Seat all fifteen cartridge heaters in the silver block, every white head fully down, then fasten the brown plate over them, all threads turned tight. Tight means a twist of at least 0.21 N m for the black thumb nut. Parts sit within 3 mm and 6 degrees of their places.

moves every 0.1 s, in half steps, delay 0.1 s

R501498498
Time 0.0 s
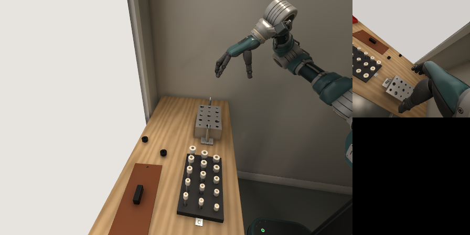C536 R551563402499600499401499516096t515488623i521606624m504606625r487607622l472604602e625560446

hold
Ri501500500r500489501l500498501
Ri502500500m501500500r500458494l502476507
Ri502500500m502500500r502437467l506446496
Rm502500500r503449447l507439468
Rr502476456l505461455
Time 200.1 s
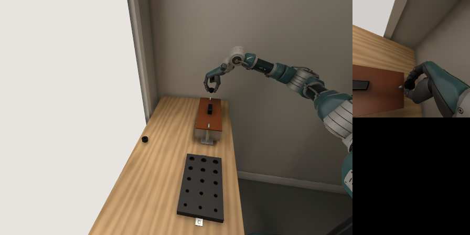C536 R545609461500600500420500560023t515526624i523564626m507564625r489543556l478542551e641584427

R501508493
R499508494
R501508496
R502506494
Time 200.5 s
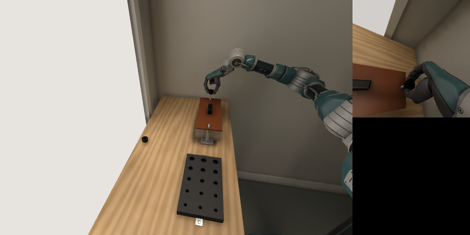C536 R544611461500600500420500560023t515526624i523564626m507564625r489543556l478542551e641584427

R501506493
R499508494
R501508496
R501510498
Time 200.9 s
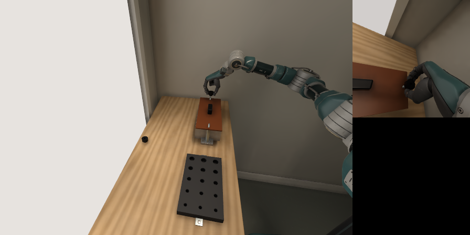C536 R544613460500600500420500560023t515526624i523564626m507564625r489543556l478542551e642584426

R502508501
R502506501
R503506500
R503508497
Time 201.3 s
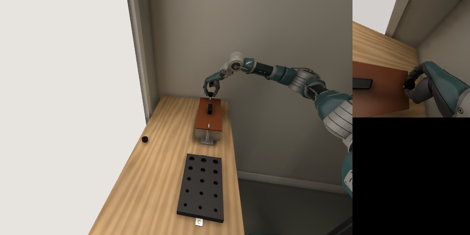C536 R544615460500600500420500560023t515526624i523564626m507564625r489543556l478542551e642584426

R503508497
R501508498
R501508498
R503508497
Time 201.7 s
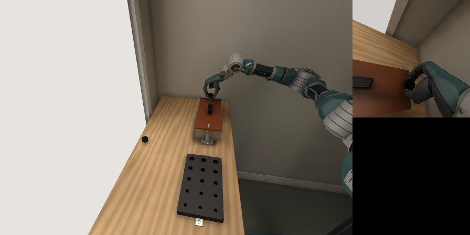C536 R544617461500600500420500560023t515526624i523564626m507564625r489543556l478542551e643584426

hold
hold
hold
R480498496t502514497i499493498m499493498
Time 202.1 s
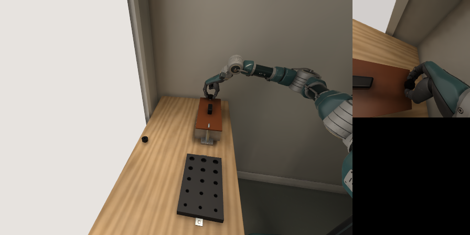C536 R544618460500600500420500560023t515526624i523564626m507564625r489543556l478542551e643584426

R457496499t500499500i500499500m500499500
R448496507i500503500m500503500
R452500521502500501500t502505499i501507501m501506501
R471500536t501511499m500505501
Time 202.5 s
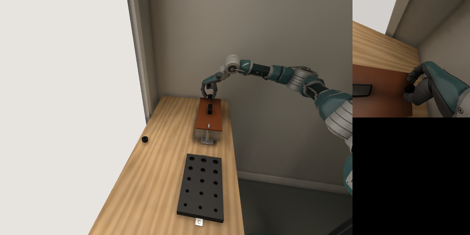C536 R539618461500600499420501561035t514512625i523562625m507562625r489543556l478542551e638582427

R495500545t496511498i500504500m500504500
R522500536t493503499i500508500m500508500r500498503l501498502
R540500520t492498500m500506500r501497504l500499503
R547500499t492493501r500498506l501498505
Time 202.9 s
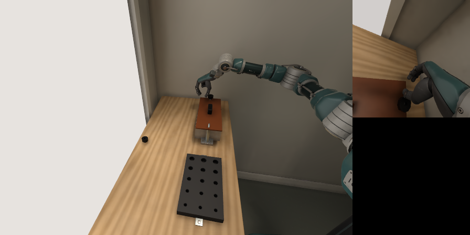C536 R536618469500600500420500561028t518527623i523571626m507571626r490542558l478541552e635581428

R542500477t495489501r500500504l500499504e535520492
R521498461t499489501r500500503
R498498458t502497501r500500502l500500502
R481500466t503502501r500500502
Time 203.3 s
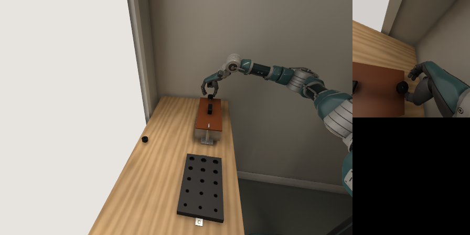C536 R544618466500600500421500561040t511518624i523574626m507573626r490541562l478540557e641584427

R468500479t504504500r500500502l501500502
R461500497t505507500r500500502
R463498517t506510500
R478500534t503514499r500500501
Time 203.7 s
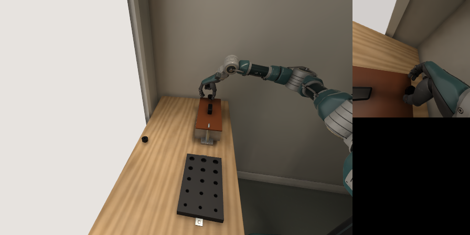C536 R537618461500600500420500561048t517510625i523574626m507573626r490540565l479539559e635581428

R498500544t498516499
R522500539t494512498
R541500523t492505499
R547500499t493499500
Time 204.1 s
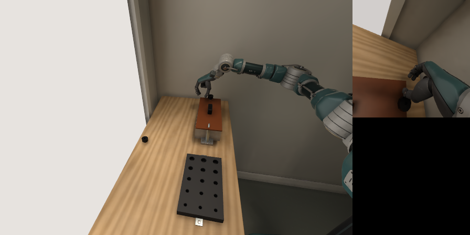C536 R536618469500600500420500561028t520530623i523574626m507573626r490540566l479539559e635581428

R540500479t494494501
R522500464t497490501
R501500457t499488501e507510498
R480500464t503489502
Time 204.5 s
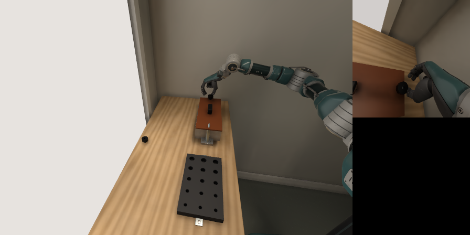C536 R543618466500600500421500561029t510529623i523574626m507573626r490540566l479539559e641583427

R464498474t507492502
R458498495t510498501
R462498515t511505500
R478500534t508512500
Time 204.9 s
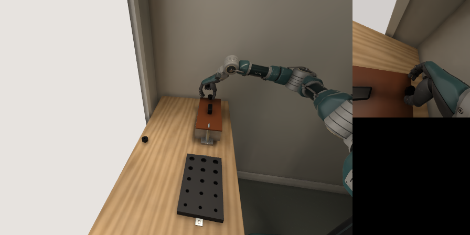C536 R538618461500600500420500561050t511508625i523574626m507573626r490540566l479539559e637582428

R497500542t502516499
R521500538t497514499
R539500524t494510499
R547500502t492502500
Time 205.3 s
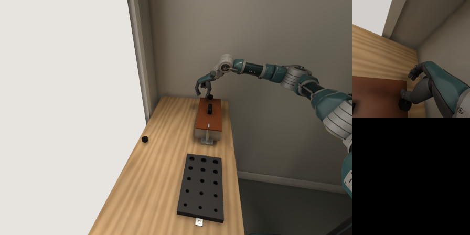C536 R535618467500600500420500560035t525524624i523574626m507573626r490540566l479539559e633581428

R544502481t490494501
R526504465t491487503
R505502455t495482504
R481500459t500484503
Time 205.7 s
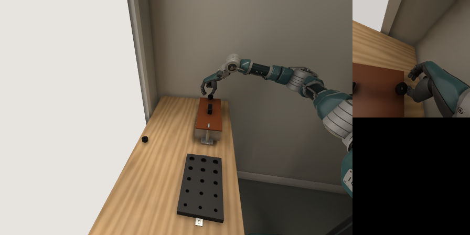C536 R543619466500600500421500561026t511532622i523574626m507573626r490540566l479539559e641583427

R466500472t505489502
R460500496t509495501
R462500518t510503500
R478500534t508510500
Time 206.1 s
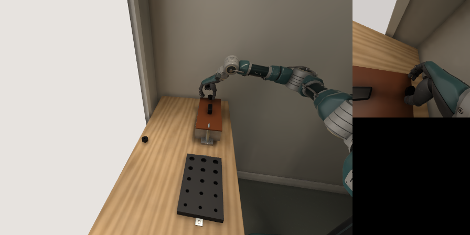C536 R538619461500600500420500561051t510507625i523574626m507573626r490540566l479539559e637581428

R497500542t503517499
R520500539t496519499
R538502529t494516499
R549502509t489509499e535520492
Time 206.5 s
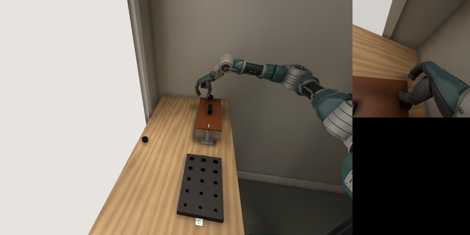C536 R535618466500600499420500560040t529518624i523574626m507573626r490540566l479539559e633580428

R547502484t489499501
R528502466t488491502
R507502457t492486503
R479500462t497486502
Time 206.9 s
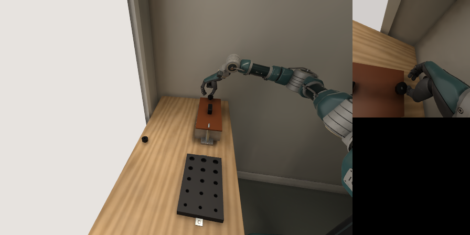C536 R544619467500600500421500561025t513533622i523574626m507573626r490540566l479539559e641584427

R460500476t503488502
R451500497t509494501
R454500506t513503501
R475500480t516514501
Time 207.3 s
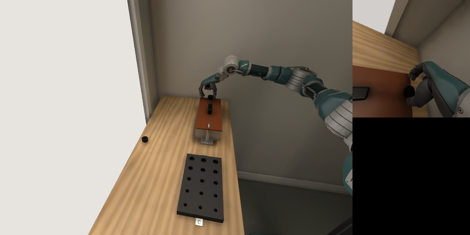C536 R539619462500600500421500561054t502505623i523574626m507573626r490540566l479539559e637582428

R502500453t513524501
R551502475t506518499
R584498517t499506500e567530485
R552496553t497500500e526518493
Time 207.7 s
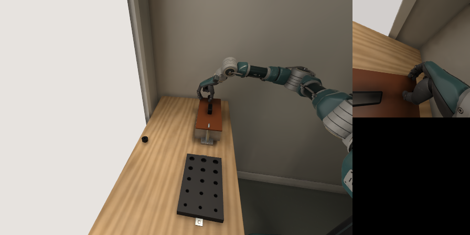C536 R538620457500600500420500560037t519521624i523574626m507573626r490540566l479539559e639583427

R499498561
R475500521t498498500
R482500475
R477498461
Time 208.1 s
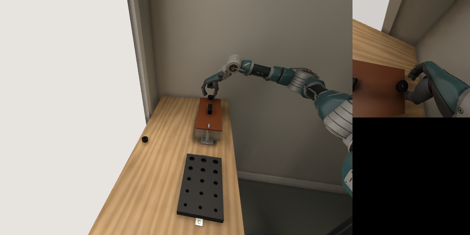C536 R543620466500600500420500561039t512520624i523574626m507573626r490540566l479539559e641584427

R461498471
R451498494t508504501
R452496502t513509501
R470496473t517518501
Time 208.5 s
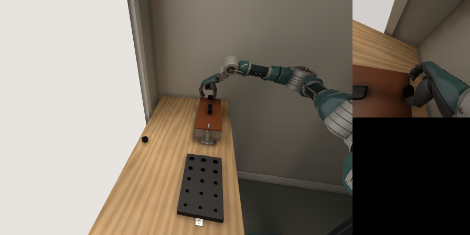C536 R539620463501600500421501561052t503506623i523574626m507573626r490540566l479539559e637582428

R495496445t520527501
R537496463t522531500
R577500513t506513498e564528485
R554500554t496498500e526518493
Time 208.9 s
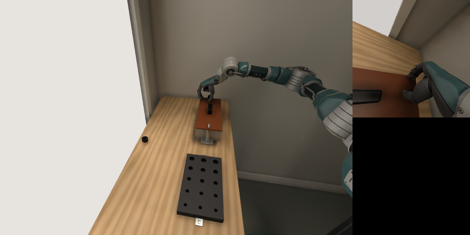C536 R538619456500600500420500560033t521525624i523574626m507573626r490540566l479539559e639583427

R503498562t493492501
R478498521t492494501
R479500475t495498500
R475498461
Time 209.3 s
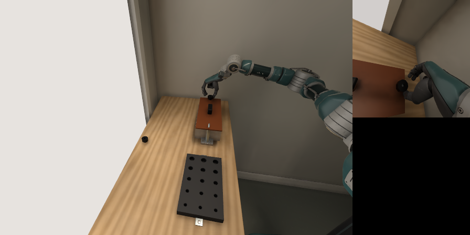C536 R544620466500600499420500561038t515520625i523574626m507573626r490540566l479539559e641584427

R461498471t504499500
R452496489t510500501
R451496497t516504501
R469496468t521512502
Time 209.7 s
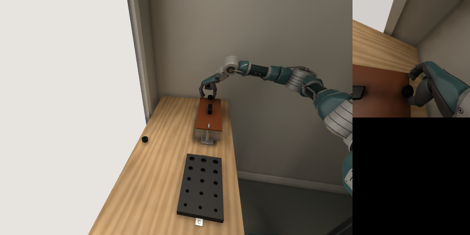C536 R540620464501600500421501561049t499510623i523574626m507573626r490540566l479539559e637582428

R492494440t525521502
R525492466t527525501
R556496517t508513499e544524490
R550498528t496500500
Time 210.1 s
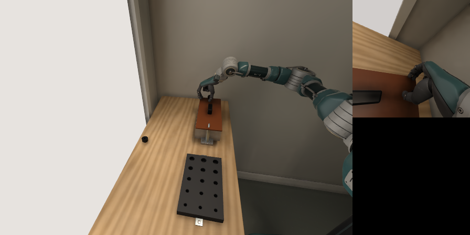C536 R537619457500600501420500560036t521522624i523574626m507573626r490540566l479539559e638582427

R522498511t492495501
Rt491495501
Rt494497500
Rt498503500i500497500m500496500
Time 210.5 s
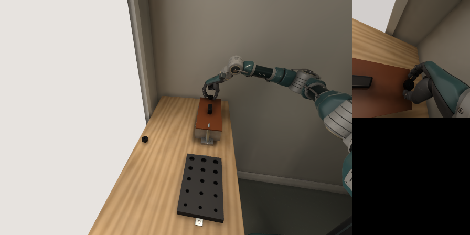C536 R544619461500600500420500561038t515521625i523574626m507573626r490540566l479539559e643585426

Rt500507500i500494500m500494500
Rt501506500m500494500
Rt501501500i500494500m500494500
Ri500494500m500494500
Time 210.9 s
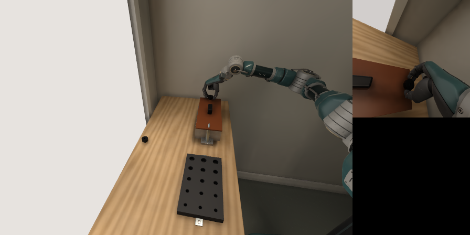C536 R545619461500600500420500561028t515524625i523568626m507567626r490540566l479539559e643585426

Ri500494500m500494500
Rt500502499i500499499m500499499
Rt501519495i499492497m499493496r500500499l500500499
Rt503535487i498485494m499486492r500500497l500500497
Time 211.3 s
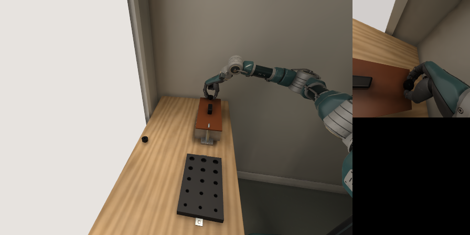C536 R544619461500600500420500561026t515523625i524564626m507563626r490540566l479539559e643585426

Rt506545479i497478491m498480489
Rt506543480m499480490r500500497
Rr500500497l501501498
R500496497500504500500i496478491m501482491l501501498
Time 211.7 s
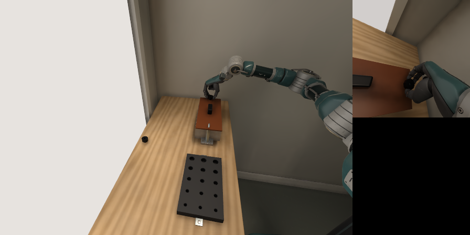C536 R545619461500600500420500561020t514527624i524564625m506561624r490540562l479540556e643585426

R498496496500522500500r500500497l501501498
R498496496500542500500l500500498
R501496498502552501500t509542480r500501497l500500498
R502496501502554501500
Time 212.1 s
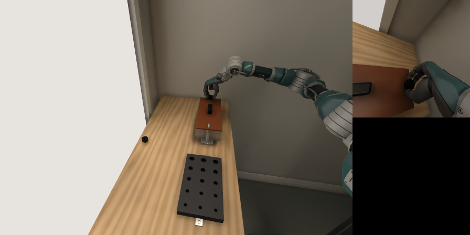C536 R544619461500600499431500572020t510527624i523563625m502561624r490540560l479541554e642584427

R500496500502556501500t513541480r500501498l500501498
R500496500501554498500
R502496501501540498500
R502494501500528500500t516541480i496478491r500501499
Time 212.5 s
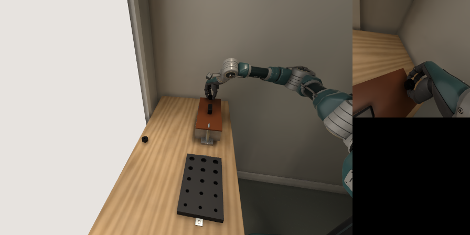C536 R544619460500600500464500593018t507528623i524563625m501560624r490541557l478541552e636581428

R502494501500522500500
R502494501502520501500
R503494500502520501500t518542480r499501499
R503494500501520498500
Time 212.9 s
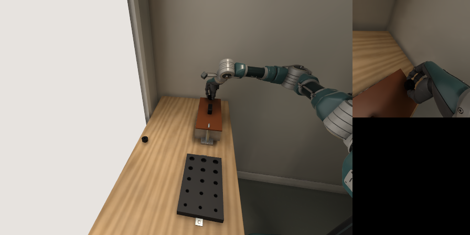C536 R544619461499600500479500598018t506528623i524562625m501560624r490542556l478541551e633580428

R502496501501520498500t519542479i496478490
R502494501500520500500
R502494501500520500500
R500494500500520500500
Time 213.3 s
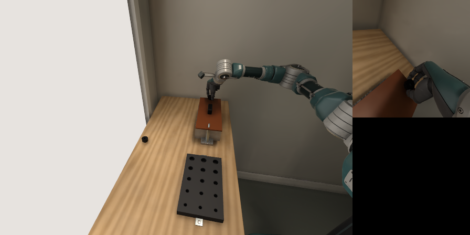C536 R545619461500600500494500600019t511527624i522564625m501559624r490543556l478542551e629579429

R499494502502520501500
R499494502502522501500
R499494502502536501500
R499494502500546500500
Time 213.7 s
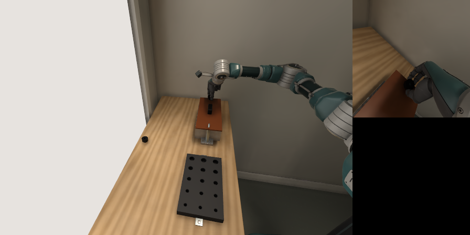C536 R545619460500600500506500600019t511527624i522564625m501559624r490543556l478542551e626578429

R499494502501540498500
R500494503503528500500
R502494501502522501500
R502494501500522500500
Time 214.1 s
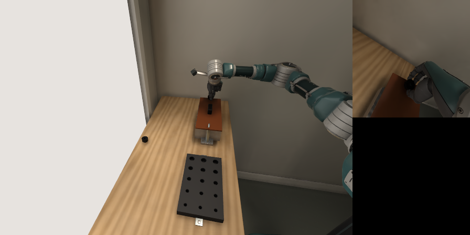C536 R544619460500600500531500595019t508528623i522564625m501560624r490543556l478542551e619576429

R501498498500496500500t519543479m504483492
hold
hold
hold
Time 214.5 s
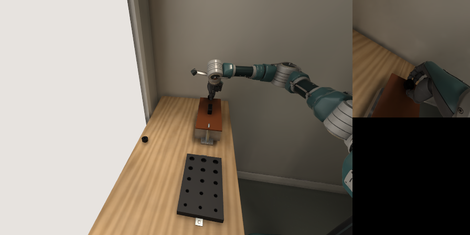C536 R545619460500600500532500595020t511527624i522564625m504560624r490543556l478542551e619576429

Rt516543478i498475489m501484492
Rt511530489i499483494m501489495
Rt503507499i500496499m500497499
R494496501t498500500i502500500m499501500
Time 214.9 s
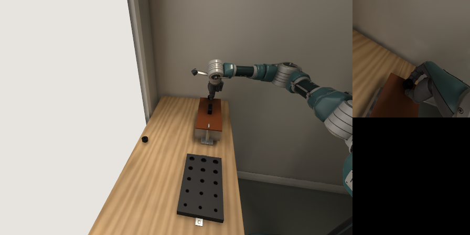C536 R546619460500600500533500594020t513527624i520565625m506559624r490543556l478542551e620576429

Rt499499499i501501500m499502500
R496492499t500499499i500502500m499503500
R497478497t501499500i500502500m500503500
R495466493500496500500t502495500i500507500m500508500r500499502l500499502
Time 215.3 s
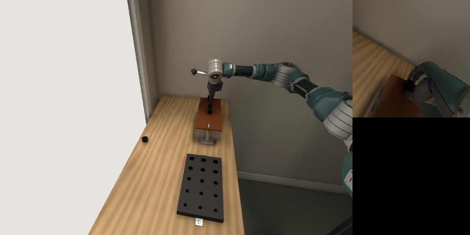C536 R545618461500600500533500594027t510523624i522567625m504564625r490543556l478542551e619576429

R489454488500490500500t504491500i501512500m501514499r501497503l500499504
R474454479500484500500t503492500m502514500r500498506l500499503
R448470463500480500500t502496500i502505500m502508500r500499504l501499505
R425494450500478500500t501500500i501500500r500500503
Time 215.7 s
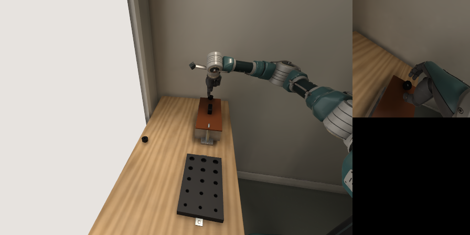C536 R540609458500600500525500597048t514515624i522578625m505578625r490540560l478540555e617575428

R414512444500478500500i501499500r500500502l501499504
R416522442500478500500m500499500r500500502
R417526443500476500500r500500502
R417528443502474501500r500500502e440492482
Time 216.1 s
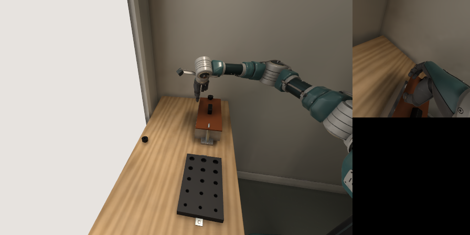C536 R521613446500600500508500600047t515515624i524578625m506578625r490540564l479539559e604573426

R416528442502472501500r500500502
R416526442500472500500
R416526442500472500500
R414526444500472503500
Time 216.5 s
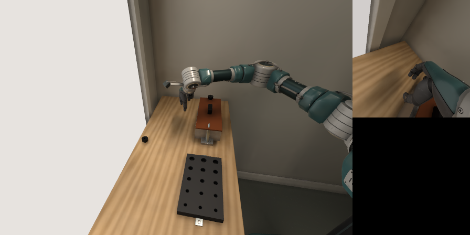C536 R500620433501600500485500599047t515515624i524578625m506578625r490540566l479539559e586572420

R417526443500472503500
R417526443500472500500
R417526443500474500500
R414526444500476503500
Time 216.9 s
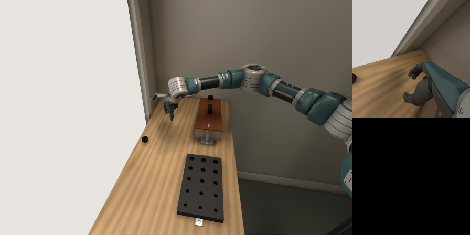C536 R484625422501600500467500594047t515516624i524578625m506578625r490540566l479539559e576573414

R414526444500476503500
R417524443502478501500
R423524448502484501500
R434524454500488500500
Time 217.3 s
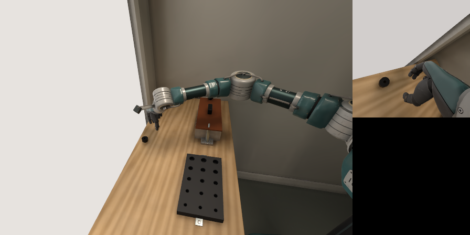C536 R463632409500600501451500587047t515516624i524578625m506578625r490540566l479539559e558577398

R452524467499488502500
R471522479500490503500
R489518491502494501500
R499514494
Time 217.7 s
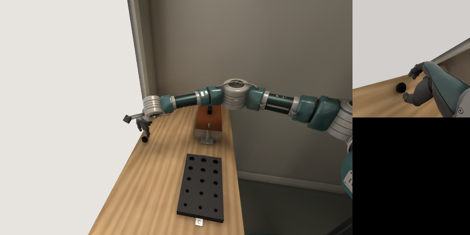C536 R455637404500600500445500584047t515515624i524578625m506578625r490540566l479539559e553580391

R503508497
hold
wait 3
R502502494t500504500i500496500m500497500
R503510490t500505500i500495500m500496500
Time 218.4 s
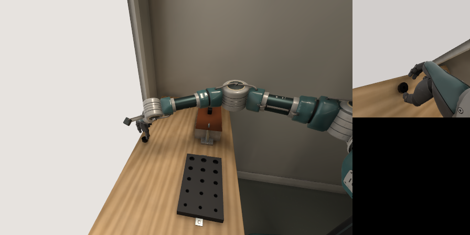C536 R455638404500600501445500583047t515516624i524578625m506577625r490540566l479539559e552581390

R503520487i500495500m500496500
R503526487t500504500i500495500m500496500
R502524491i500495500m500496500
R503516497t500503500i500495500m500496500
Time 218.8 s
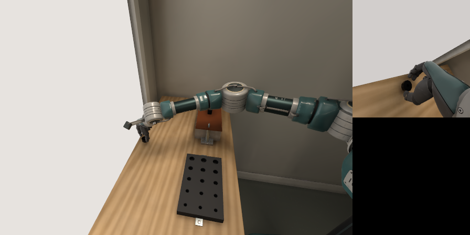C536 R455643402500600501445500583036t515521624i524571625m506572625r490540566l479539559e551583389

Rt500503500i500495500m500496500
Rt500503500i500495500m500496500
Rt500503500i500495500m500496500
Rt500501500i500499500m500496500
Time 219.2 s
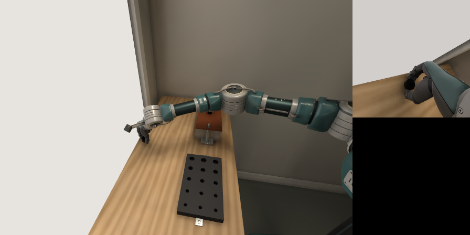C536 R455645402500600501445500583028t515523624i524566626m506568625r490540566l479539559e551584389

Rt500499500m500496500
Rm500496500
Rt500505499i499496499m500499499
Rt501515497i499492498m500496498r500501498l500500498
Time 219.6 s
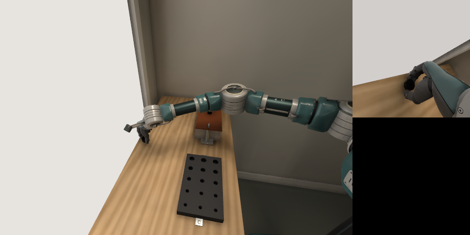C536 R455645402500600501445500583027t515522624i524565626m506564625r490540566l479539559e551584389

R503496497r500500497
R503484497t502516496i499492498m500494498l501500497
R507468498500498500500t502518495i499490497m500493497r500500497
R525446497500490500500t502519495i498489497m499492497r500500497l501501498
